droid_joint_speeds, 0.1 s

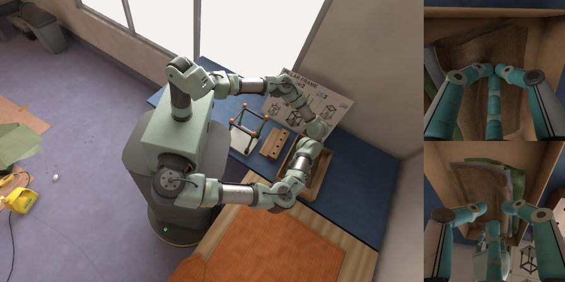R joints 79 -7 -91 63 -135 83 99, 582 148 913, 26 18 -95, -63 78 -3, 26, tips 0 -21 146, 18 10 147, -18 10 147. L joints 85 29 -119 61 101 -55 -117, 674 289 838, 30 5 -95, 94 15 31, 4, tips 0 10 147, 9 -5 147, -8 -5 146. Torso joints 415. Base. Camera 180 -423 1875, -5 53 -85, 97 21 7

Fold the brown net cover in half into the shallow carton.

[0.00, 0.00, 0.00, 0.00, 0.00, 0.00, 0.00, 0.82, 0.000, 0.000, 0.000, 0.000, 0.000, 0.000, 0.000, 0.000, 0.000, -0.05, -0.01, 0.00, -0.01, -0.05, 0.04, 0.01, 0.97, 0.000, 0.000, 0.000, 0.000, 0.000, 0.000, 0.000, 0.000, 0.000, 0.000, 0.000, 0.000, 0.00]
